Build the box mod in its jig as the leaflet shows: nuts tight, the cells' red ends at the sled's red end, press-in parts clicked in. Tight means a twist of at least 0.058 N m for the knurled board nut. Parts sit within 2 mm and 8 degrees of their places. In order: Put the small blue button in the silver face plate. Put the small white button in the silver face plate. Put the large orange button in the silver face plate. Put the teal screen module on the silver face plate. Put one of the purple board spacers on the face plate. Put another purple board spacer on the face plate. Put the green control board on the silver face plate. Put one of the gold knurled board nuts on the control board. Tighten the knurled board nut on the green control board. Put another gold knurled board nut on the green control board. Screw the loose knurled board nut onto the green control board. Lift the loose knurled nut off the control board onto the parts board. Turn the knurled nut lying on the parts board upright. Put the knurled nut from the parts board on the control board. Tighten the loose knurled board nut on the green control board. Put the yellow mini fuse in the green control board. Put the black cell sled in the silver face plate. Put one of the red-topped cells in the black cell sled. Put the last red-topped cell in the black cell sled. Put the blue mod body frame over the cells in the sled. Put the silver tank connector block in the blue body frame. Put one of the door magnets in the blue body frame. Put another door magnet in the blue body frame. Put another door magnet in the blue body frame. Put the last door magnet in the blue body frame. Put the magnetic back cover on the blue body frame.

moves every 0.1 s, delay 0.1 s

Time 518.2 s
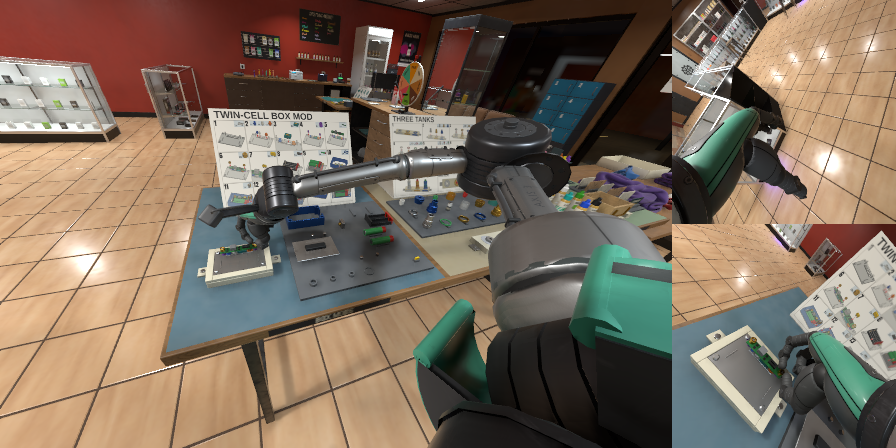C536 R460588347496600504438494578000t512538606i524554608m506544572r490541565l478540558e562521330 L366524246500600499595500470096t515512623i521394624m504394625r487393622l472396602e391525169 E460530

Rt505503498i496496497
Rt506504498
Ri497496497
Rt505504497
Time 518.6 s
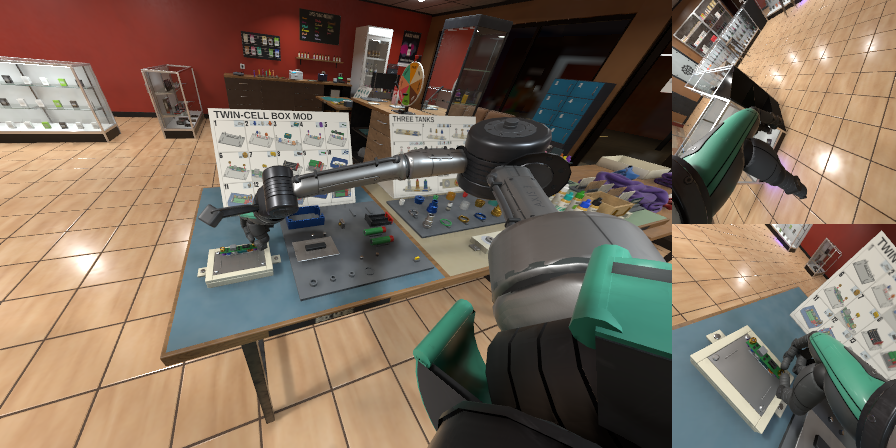C536 R460588347496600503438494578000t516536607i520555608m506544572r490541565l478540558e562521330 L365524246500600499595500470096t515512623i521394624m504394625r487393622l472396602e391525169 E460530

Rt502500499i499500499
Rt501498499i500502500
Rt501497499i500505500
Rt499497500
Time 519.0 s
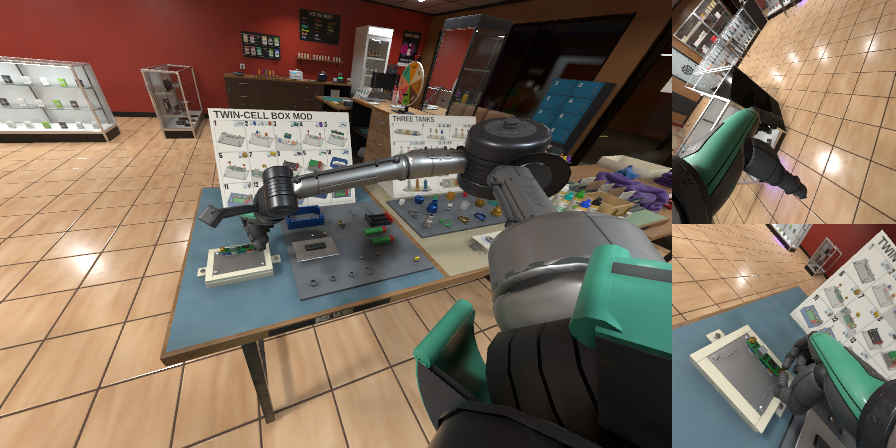C536 R460588347496600503438495578001t518535605i519557608m506544572r490541565l478540558e562521330 L365524246500600499595500470096t515512623i521394624m504394625r487393622l472396602e391525169 E460530

Rt496499500i504502500
Rt492501500i507499500
Rt491502500i508497500
Rt494502500i505496499
